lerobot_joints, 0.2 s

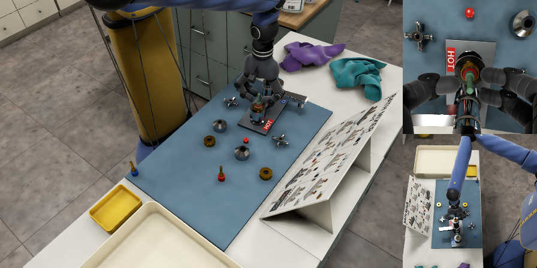R joints 97 23 -115 113 -67 -2 -19, 643 -32 121, 0 0 -100, -95 -30 0, 24, tips 0 -24 159, 15 22 160, -15 23 160. Torso joints 853. Camera 1189 -670 885, -54 39 -74, 64 76 -7
{"j1.pos": 97.2, "j2.pos": 22.5, "j3.pos": -114.9, "j4.pos": 112.9, "j5.pos": -67.5, "j6.pos": -2.4, "j7.pos": -18.8, "grip.pos": 16, "thumb_x.pos": 0.0, "thumb_y.pos": -24.0, "thumb_z.pos": 158.5, "index_x.pos": 15.2, "index_y.pos": 22.3, "index_z.pos": 160.1, "middle_x.pos": -15.2, "middle_y.pos": 22.5, "middle_z.pos": 160.2, "t1.pos": 853.1}

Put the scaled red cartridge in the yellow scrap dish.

{"j1.pos": 95.7, "j2.pos": 22.3, "j3.pos": -115.4, "j4.pos": 112.2, "j5.pos": -66.7, "j6.pos": -3.9, "j7.pos": -19.2, "grip.pos": 16, "thumb_x.pos": 0.0, "thumb_y.pos": -23.4, "thumb_z.pos": 158.0, "index_x.pos": 15.2, "index_y.pos": 22.6, "index_z.pos": 160.2, "middle_x.pos": -15.2, "middle_y.pos": 22.8, "middle_z.pos": 160.4, "t1.pos": 853.8}
